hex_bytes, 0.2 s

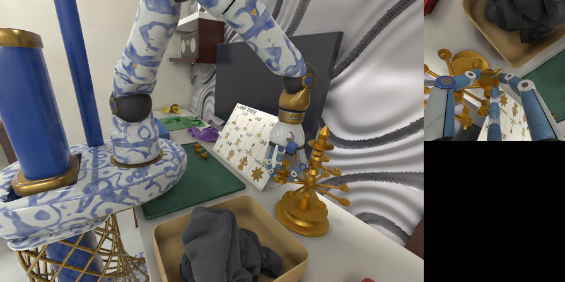R 202 281 466, -1 100 1, -72 -1 70, 29, tips 0 -36 147, 14 8 149, -14 8 148. Base. Camera 1255, 1 39 92, 100 -4 0

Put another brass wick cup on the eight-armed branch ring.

7DE70E8197E6808753E6F800800800800800800800800800800800800
